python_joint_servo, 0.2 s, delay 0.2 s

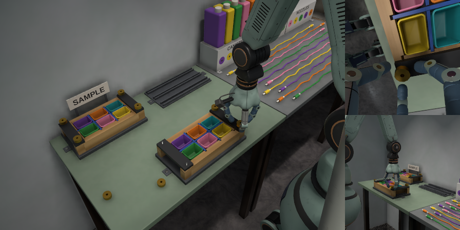R joints 7 12 140 2 19 36, 283 -37 862, 0 -1 -100, 71 -70 0, 43, tips 0 -30 146, 26 15 146, -25 15 146. Torso joints 251. Base. Camera -93 534 1496, 59 -46 -67, -65 -76 -5
arm.servo_j([0.116, 0.218, 2.445, 0.037, 0.326, 0.629])
arm.gripper.move(0.043)
arm.move_thumb(0.000, -0.030, 0.146)
arm.move_index(0.026, 0.015, 0.146)
arm.move_middle(-0.025, 0.015, 0.146)
torso.move(0.251)
base.move(0.000, 0.000, 0.000)

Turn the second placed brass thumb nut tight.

arm.servo_j([0.114, 0.218, 2.444, 0.029, 0.327, -0.229])
